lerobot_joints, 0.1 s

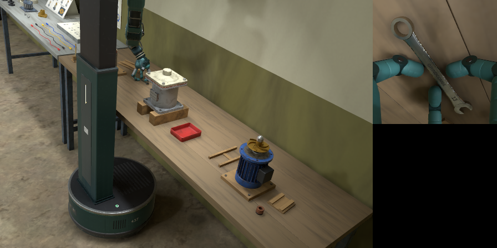R joints -59 22 43 -37 -87 -51, 325 265 -2, 5 0 -100, -51 86 -3, 33, tips 0 -25 137, 21 12 135, -22 13 136. Torso joints 798. Base. Camera -877 -1529 986, 58 64 -51, 78 -61 13
{"j1.pos": -58.9, "j2.pos": 21.6, "j3.pos": 43.4, "j4.pos": -37.0, "j5.pos": -86.6, "j6.pos": -51.2, "grip.pos": 23, "thumb_x.pos": 0.0, "thumb_y.pos": -25.1, "thumb_z.pos": 136.5, "index_x.pos": 21.3, "index_y.pos": 12.3, "index_z.pos": 135.2, "middle_x.pos": -21.9, "middle_y.pos": 12.6, "middle_z.pos": 136.2, "t1.pos": 798.4, "forward.pos": 0.0, "left.pos": 0.0, "turn_left.pos": 0.0}

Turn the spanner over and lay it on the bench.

{"j1.pos": -58.8, "j2.pos": 21.7, "j3.pos": 43.1, "j4.pos": -37.1, "j5.pos": -86.4, "j6.pos": -51.0, "grip.pos": 19, "thumb_x.pos": 0.0, "thumb_y.pos": -20.1, "thumb_z.pos": 136.5, "index_x.pos": 18.3, "index_y.pos": 10.3, "index_z.pos": 136.2, "middle_x.pos": -17.9, "middle_y.pos": 10.6, "middle_z.pos": 136.2, "t1.pos": 798.2, "forward.pos": 0.0, "left.pos": 0.0, "turn_left.pos": 0.0}
